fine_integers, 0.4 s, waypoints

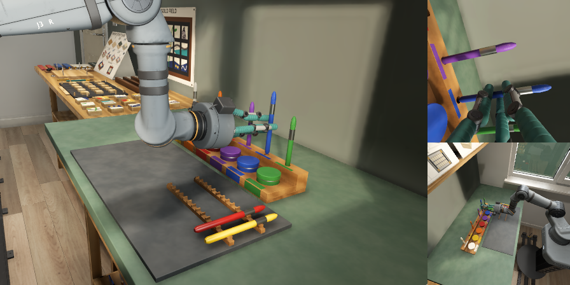R 738 -169 929, 99 -2 -11, 10 50 86, 19. Base. Camera 183 -732 1158, 54 77 -34, 83 -56 5
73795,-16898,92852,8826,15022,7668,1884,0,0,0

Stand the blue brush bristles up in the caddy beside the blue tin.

73783,-16912,90040,8834,15039,7653,1,4,3,0
